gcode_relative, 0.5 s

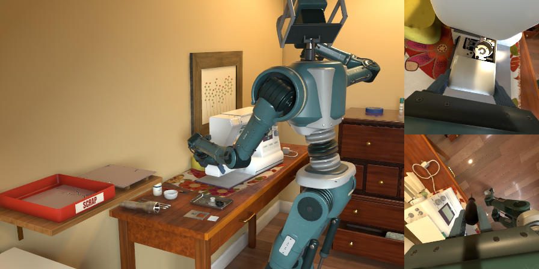R 214 -450 1184, -1 0 -100, -97 24 0, 25. L 500 -82 820, -3 -64 -77, -100 5 0, 83. Base. Camera -517 1449 1382, 57 -80 -21, -82 -58 -2

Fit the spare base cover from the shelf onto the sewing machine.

T1 G91 G1 X0.0 Y0.0 Z0.0 A0.0 B0.0 C0.0 S0.3
T2 G91 G1 X-22.7 Y3.6 Z0.2 A0.1 B0.1 C2.9 S70.0
M100 (base) -0.3 0.1 0.0
